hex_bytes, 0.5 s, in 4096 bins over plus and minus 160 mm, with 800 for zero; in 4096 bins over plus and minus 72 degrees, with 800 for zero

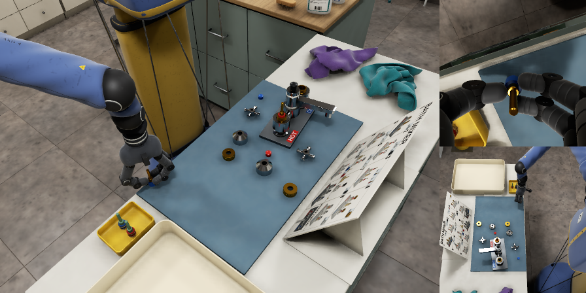R -260 842 638, 0 100 0, 88 0 47, 9, tips 0 -18 159, 15 15 161, -15 11 160. Camera 885, -5 74 67, 100 7 0

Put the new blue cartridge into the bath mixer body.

860CCD66A8047F65BBFFF800800800800800800800800800
